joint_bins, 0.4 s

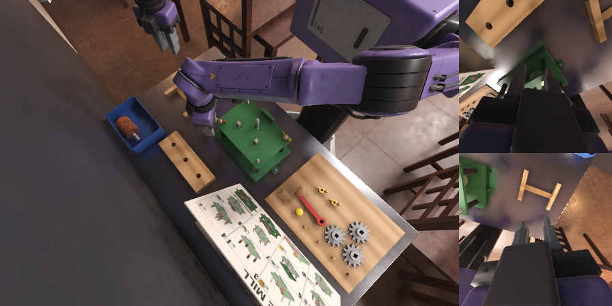R joints 120 58 74 101 -33 -118 48, 496 -278 261, 0 1 -100, 54 -84 -1, 28. L joints 116 -4 56 69 -27 -84 39, 526 -56 147, 0 1 -100, -69 -73 0, 35. Torso joints 777. Base. Camera 633 249 736, -16 -32 -93, -80 59 -6

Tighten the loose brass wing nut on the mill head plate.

128 128 128 129 128 128 129 77 149 142 123 176 122 152 161 97 128 128 128 128
